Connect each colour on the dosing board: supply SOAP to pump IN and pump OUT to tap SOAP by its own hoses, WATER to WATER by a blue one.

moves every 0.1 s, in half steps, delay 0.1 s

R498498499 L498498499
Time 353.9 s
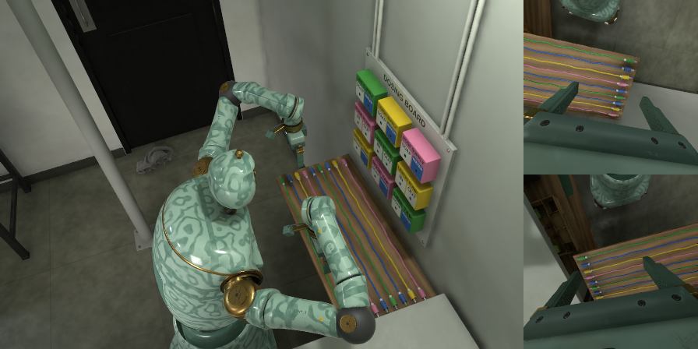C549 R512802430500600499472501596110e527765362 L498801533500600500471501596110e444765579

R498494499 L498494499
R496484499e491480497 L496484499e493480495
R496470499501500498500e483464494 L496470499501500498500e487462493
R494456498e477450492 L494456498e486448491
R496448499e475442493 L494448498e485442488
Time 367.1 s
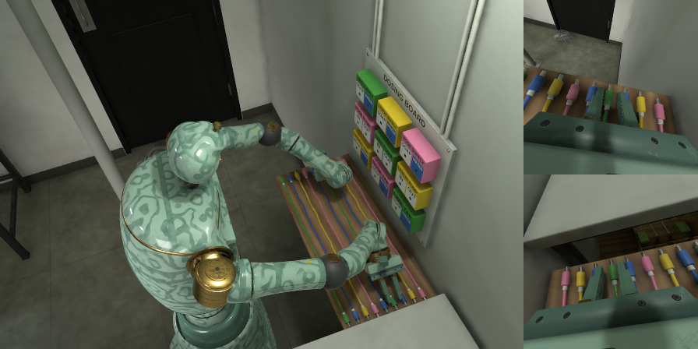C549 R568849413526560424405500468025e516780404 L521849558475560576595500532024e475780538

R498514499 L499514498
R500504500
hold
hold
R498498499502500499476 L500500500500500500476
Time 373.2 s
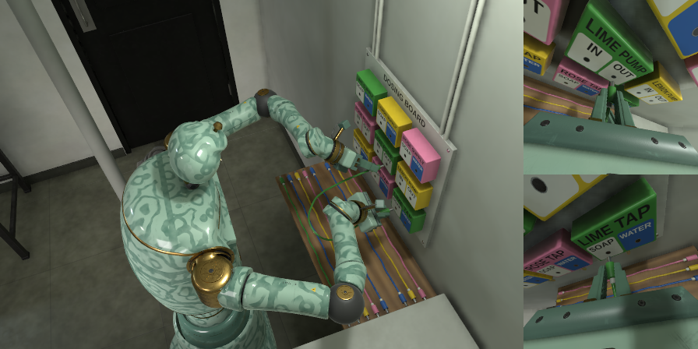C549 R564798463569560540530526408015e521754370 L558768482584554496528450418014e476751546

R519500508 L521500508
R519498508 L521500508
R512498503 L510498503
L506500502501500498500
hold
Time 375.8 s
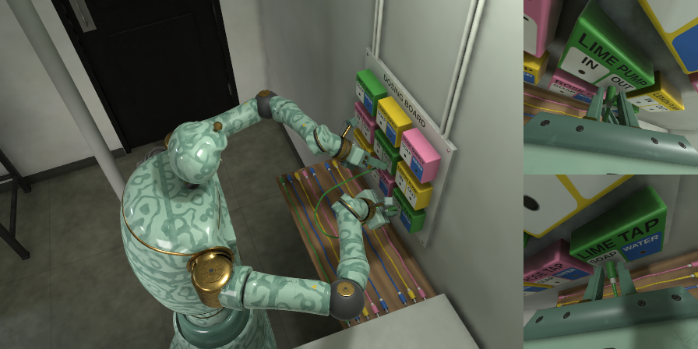C549 R569799465569561540530526408025e522754372 L564768484584554496527450418024e477752546

R497498497 L496496501
R490492493 L485490502
R475478486500502500500 L470480504500496500500
R462466479499508502500 L454472509501492502500
R459462469497518503500 L446472522505484506500
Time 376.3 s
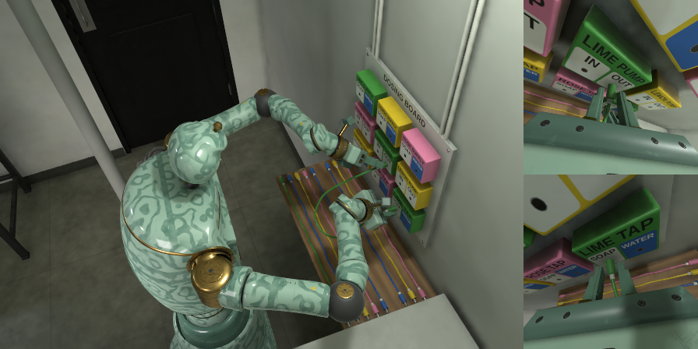C549 R566796463569561539529526408025e521752369 L559765485584554497529450418024e475749548

R463464464496526505500 L446480536506476508500
R474476459496532507500 L450498550505470510500
R491492452493536508500 L457516562507466512500
R505510445493538508500 L463536570506464514500
R519528441494538507500 L469552572506464514500
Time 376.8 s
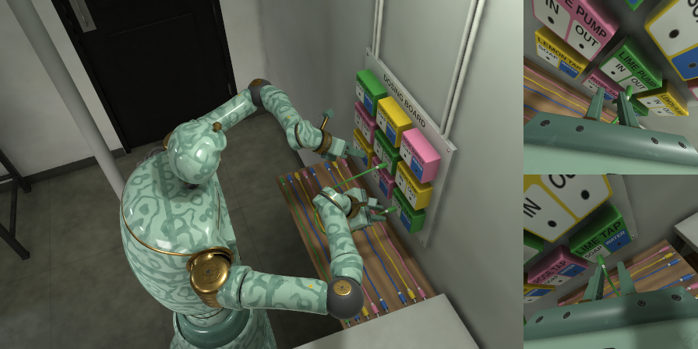C549 R560789453573565521506524403025e521746369 L547764495579559517549456425024e472743551

R529544437494538507500 L472562573509464513500
R535554437494536507500 L477568572509464513500
R536560440494536507500 L479574573506464514500
R536564442494538507500e504518516 L483576572506464514500
R537568444496538507500 L484578570507466512500
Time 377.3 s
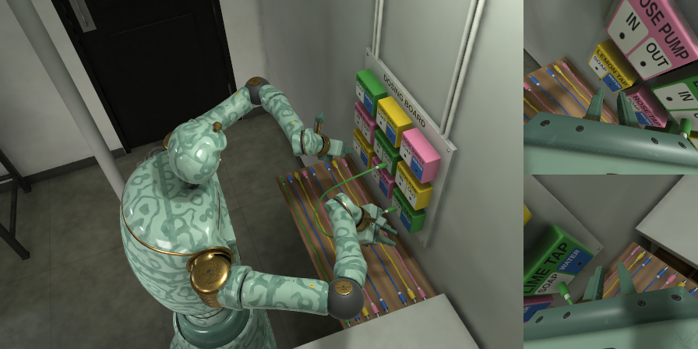C549 R567801437572569493472519406025e521749370 L540780514562566544575467443024e470744554

R537568446496536507500 L484580570507466512500
R532570449494536507500 L485580566505466512500
R530572453494536505500 L485580564507466512500
R527572458494536505500 L486580563507466512500
R522572461493534504500 L485582560507464512500
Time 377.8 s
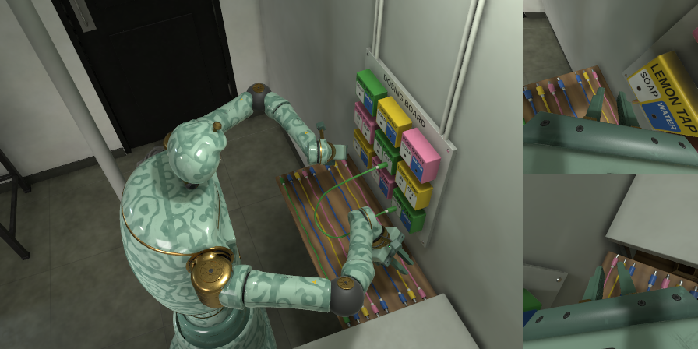C549 R577820423561572466441513420025e522757376 L537802533537568563593479469024e471751554

R515568469493532504500 L483580558507466510500
R508566473491534502500 L482582555507466510500
R499556481490534499500 L481580551507466512500
R491548489488532499500 L481582551509466513500
R482534497485530500500 L482578547507468510500
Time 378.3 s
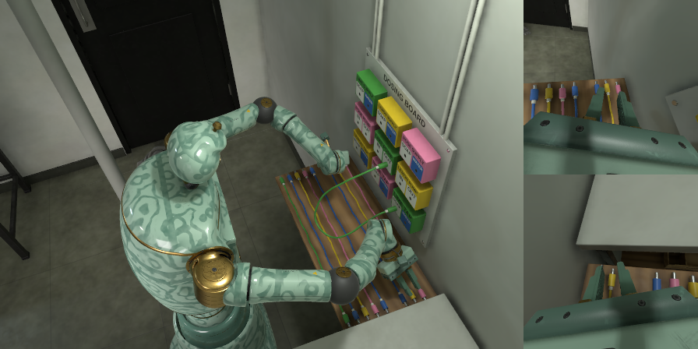C549 R581838414544570443418506443025e521769390 L532824549506566575600491500024e474763548

R474522505484530499500 L483576545507470510500
R472510509484524499500 L486562535505476510500
R479504508488516499500 L489542522504484507500
R488500507494510498500 L495522511501492502500
L499508504
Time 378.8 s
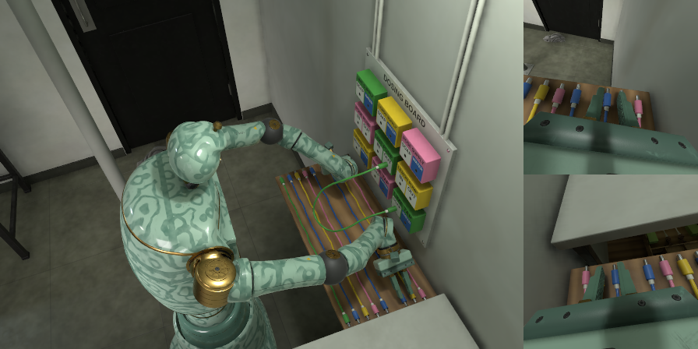C549 R575844415529560426407501464025e515778409 L528843560479560577597501526024e478777536

R498498501 L500500500500500500500
hold
hold
hold
hold
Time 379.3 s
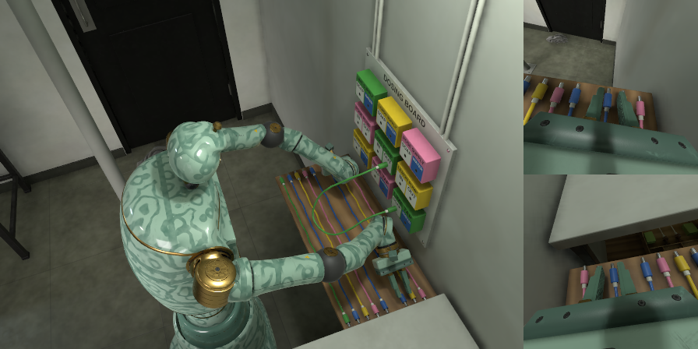C549 R575844416528560425406501465025e515778409 L528843560479560577597501526024e478777536

hold
hold
hold
hold
R498504499 L498506501501498498500
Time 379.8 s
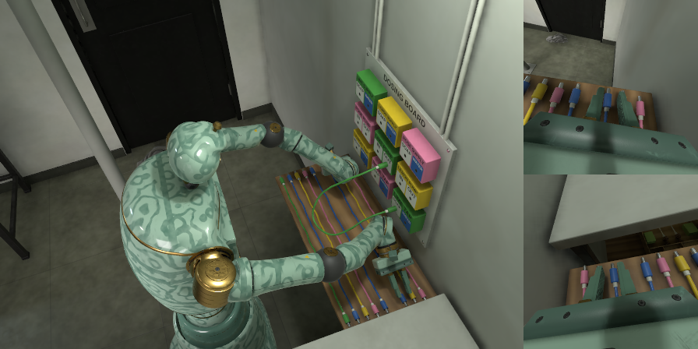C549 R575844416528560425406501465025e515778409 L529843560479560577597501526024e478777536

R498510499499502502500 L498512501
R498518499 L498520499
R498524499 L498524499
R498528499 L498526499
R498526501 L499524498
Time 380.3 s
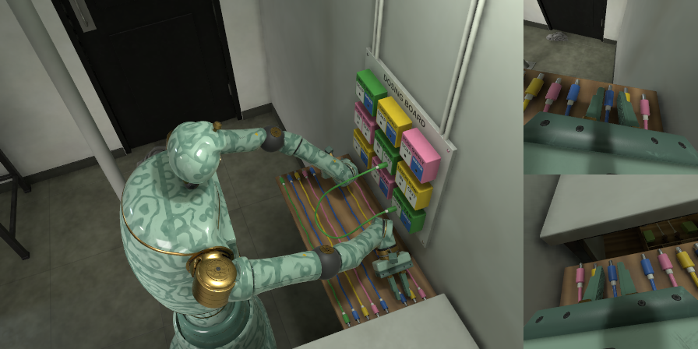C549 R575849416527560425406500466025e512783414 L528849561478560577596500527024e478781532

R499514502 L498514499
R500504500 L500504500
hold
hold
hold
R500498500500500500476 L500500500498500499476
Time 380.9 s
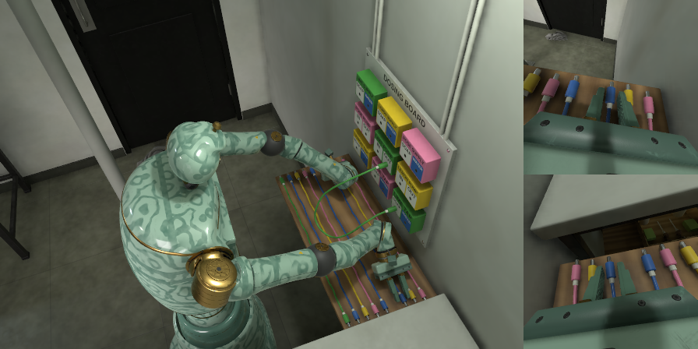C549 R575851416527560425406500466025e510784416 L528851560479560577596500527024e478782531

hold
hold
hold
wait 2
R498490501 L498490499
R497480503 L499478496
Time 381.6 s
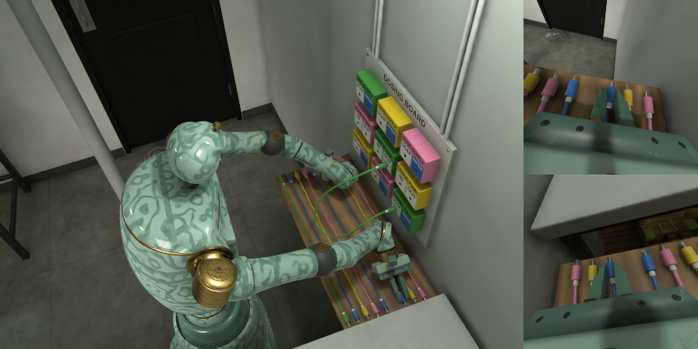C549 R575851416527560425406500466015e511784415 L528851560479560577596500527014e478782532

R498468506502498499500 L503458490501502496500
R500462506506496500500 L504440485502504494500e500456535
R512466503511490499500e532460449 L515418484503510488500e498440541
R523476500516486496500e526462447 L523408484504516480500
R527478500522482496500e524462440 L526404481503520476500
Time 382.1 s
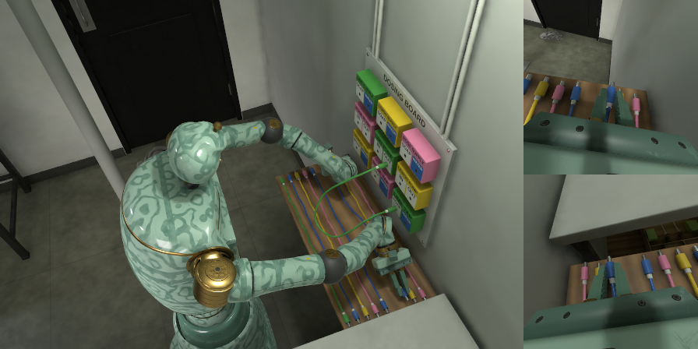C549 R576843417532564430408503461015e518775403 L531836557488560579598492521014e477769542

R526474503523478498500 L521410477501522475500
R515466506521476500500 L512422466499526475500
R497462510516476501500 L503442455497526476500
R478456512514476502500 L490458441494528477500
R460450515510476501500 L479470429491530481500
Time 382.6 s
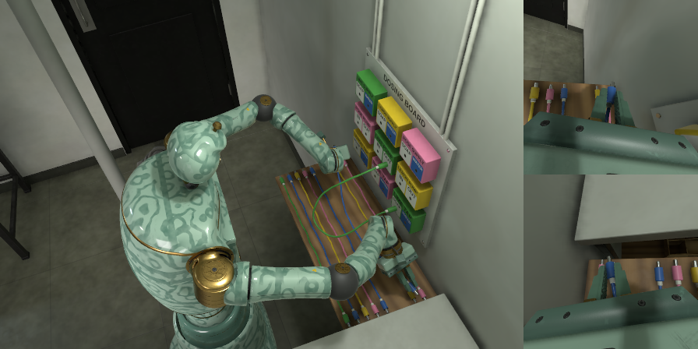C549 R580836418544574449417511445015e522767389 L535817550517560578596472501014e473759551

R448444520508474500500 L470472423489530482500
R443438523504474501500 L467472422488530484500
R442430527504472501500 L464464423486532485500
R444424529502470499500 L465454427485532487500
R447414531502468499500 L469442435487530488500
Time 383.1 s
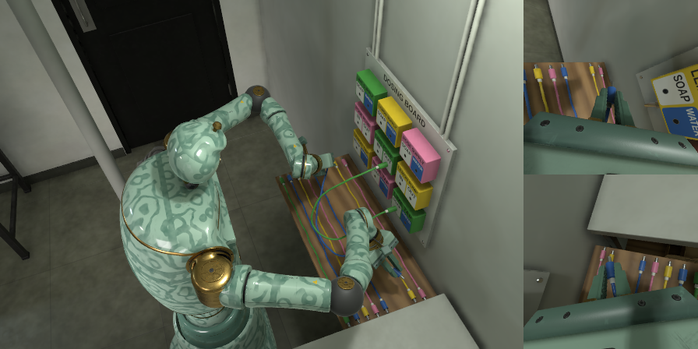C549 R567821424554577467433516427015e522756375 L527809529548562562587455478014e468754557

R455408533502466499500 L474436440487530488500
R465404534502466499500 L482430447487532488500
R474400532502466499500 L491430454487530488500
R483396530503466497500 L502434459487530486500
R493392531503466497500 L510444459487530486500
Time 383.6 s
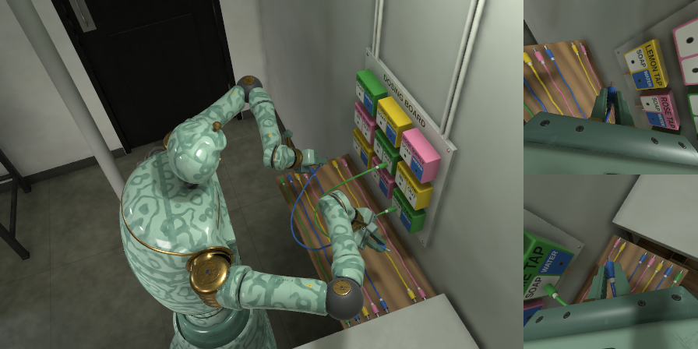C549 R556796433563577488459519411015e520744368 L521792514569562537572442461014e462747562

R501394532504466495500 L522464461488530484500
R509394532504466493500 L535482460489530482500
R514398529505466489500 L546502455489530482500
R521398529506464487500 L556520452487530480500
R522404523504466485500 L565536448487530480500
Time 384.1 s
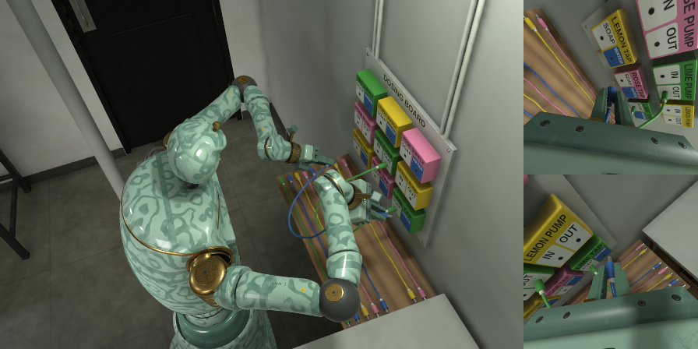C549 R557768441567573511490523403015e517735363 L529784503584553510550429451014e458751566

R521410521504470485500 L570546445487530480500
R520418518505470483500 L574550438487528482500
R518428516505472483500 L572546440486524483500e528546469
R521440512504478485500e498498493 L566534446487520486500e528534467
R522454511505484489500 L555524460491514489500e525526470
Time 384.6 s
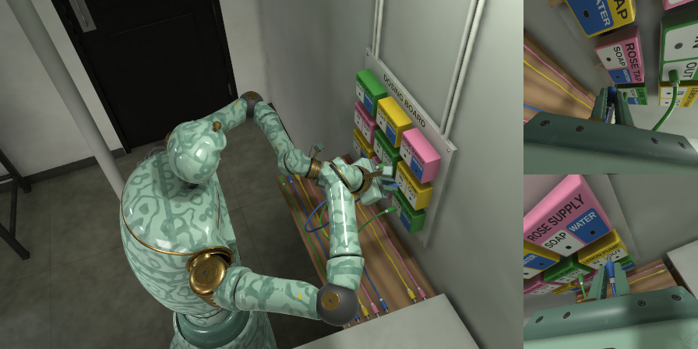C549 R563744448570562535524526406015e516734360 L549796486591536480523416451014e464767559

R516472509 L537514480495508494500
R513490506501496498500 L523506494499504498500
L511502499
hold
R498498499
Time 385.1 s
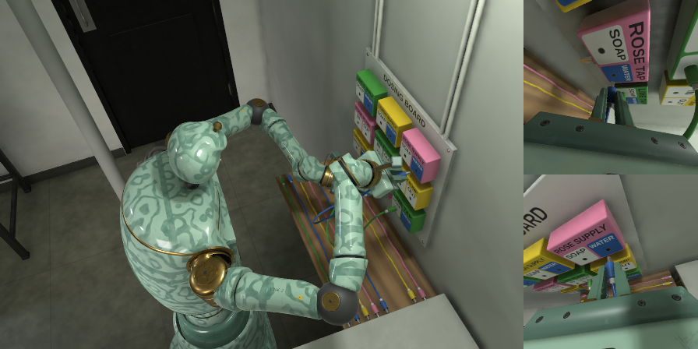C549 R567739449570559540531526408015e516734361 L557798482591531474516414452014e466769556

hold
hold
hold
R504500501 L501498502
R510500501 L507498506
R513498504 L512498508500502500500
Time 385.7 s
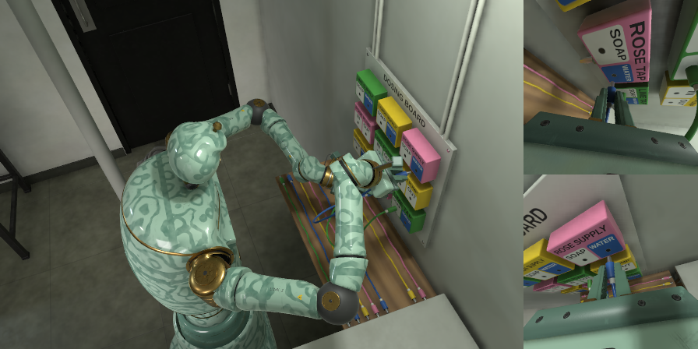C549 R568739449570559540530526408015e516734361 L557798482591532474516414452014e466769556

R517498505 L517498505
R519498506 L519498506
R519500506 L519498506
R512500503
R506500502500502500500 L507500504
